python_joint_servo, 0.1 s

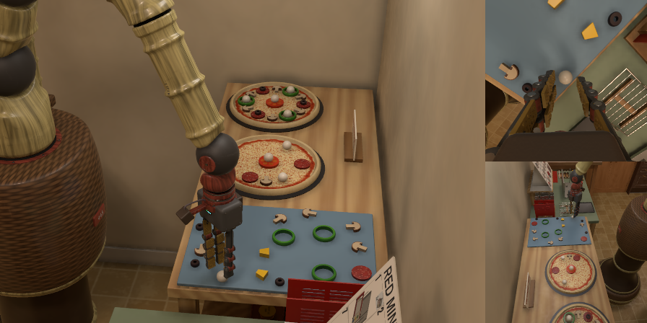R joints 15 21 39 93 1 26 -65, 540 -132 61, 1 0 -100, 76 -65 0, 35. Torso joints 335. Base. Camera 827 -1168 1042, -19 81 -56, 97 22 0
arm.servo_j([0.256, 0.371, 0.674, 1.628, 0.011, 0.458, -1.129])
arm.gripper.move(0.035)
torso.move(0.335)
base.move(0.000, 0.000, 0.000)

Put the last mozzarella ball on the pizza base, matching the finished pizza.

arm.servo_j([0.253, 0.373, 0.676, 1.627, -0.005, 0.449, -1.112])
